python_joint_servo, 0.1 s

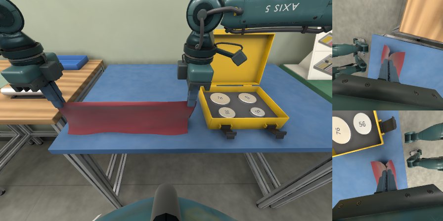R joints 122 26 -107 101 -62 83 -21, 421 -71 943, 0 1 -100, -100 -1 0, 2. L joints 115 63 -97 107 105 -100 134, 418 304 941, 1 -1 -100, 100 0 1, 2. Torso joints 250. Base. Head 0 42. Camera 113 0 1184, 74 0 -67, 0 -100 0
right.servo_j([2.136, 0.448, -1.862, 1.755, -1.078, 1.454, -0.373])
right.gripper.move(0.002)
left.servo_j([2.002, 1.107, -1.697, 1.870, 1.833, -1.751, 2.345])
left.gripper.move(0.002)
torso.move(0.250)
base.move(0.000, 0.000, 0.000)
head.move(0.000, 0.732)

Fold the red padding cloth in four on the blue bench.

right.servo_j([2.172, 0.457, -1.841, 1.781, -1.048, 1.484, -0.350])
right.gripper.move(0.001)
left.servo_j([2.070, 1.125, -1.717, 1.902, 1.876, -1.785, 2.364])
torso.move(0.249)
head.move(0.000, 0.731)
